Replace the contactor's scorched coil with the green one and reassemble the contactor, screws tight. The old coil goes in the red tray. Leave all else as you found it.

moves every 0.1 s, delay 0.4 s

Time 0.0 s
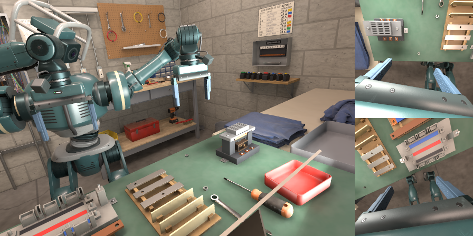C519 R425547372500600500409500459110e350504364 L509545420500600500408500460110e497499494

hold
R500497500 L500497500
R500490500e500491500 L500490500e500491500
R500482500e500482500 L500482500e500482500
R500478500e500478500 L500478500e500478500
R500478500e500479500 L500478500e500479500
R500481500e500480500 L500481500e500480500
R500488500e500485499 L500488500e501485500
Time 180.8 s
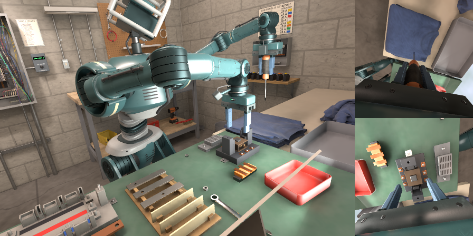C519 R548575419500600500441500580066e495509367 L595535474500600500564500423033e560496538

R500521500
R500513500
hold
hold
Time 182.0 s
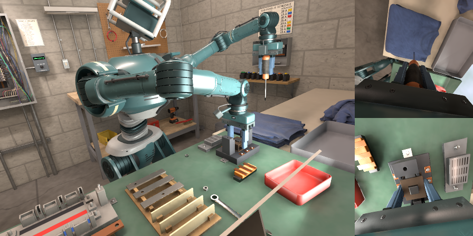C519 R548591419500600500440500580050e497516368 L595535474500600500564500423033e560496538

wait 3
R500489500
R500478500
R501468499
R502464495
R507469481500502499500
R512479467500504500500
R516490456500505500500
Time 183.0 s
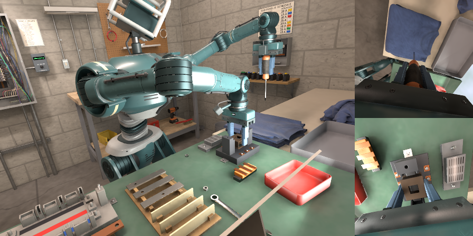C519 R548587419500600500440500580049e496514367 L595535474500600500564500423033e560496538

R519497450500505500500
R519500448500505500500
R519500448500506500500
R519500448500506500500
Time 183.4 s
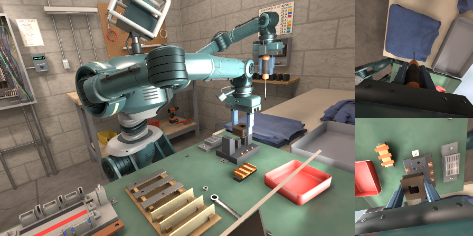C519 R553574409500600500443500582049e492509363 L595535474500600500564500423033e560496538

R519500449500505499500
R517505454499504499500
R514512462499504500500
R509519478
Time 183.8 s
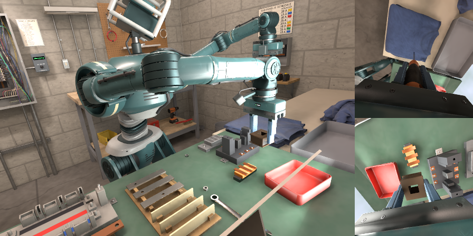C519 R562574386500600500450500587049e491512361 L595535474500600500564500423033e560496538

R504521493
R501513500
hold
hold
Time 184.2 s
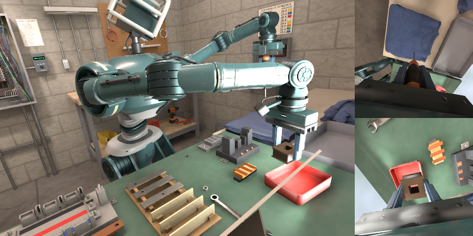C519 R569577367500600500456500590049e494518363 L595535474500600500564500423033e560496538

hold
hold
R500512500
R500524499501501500500
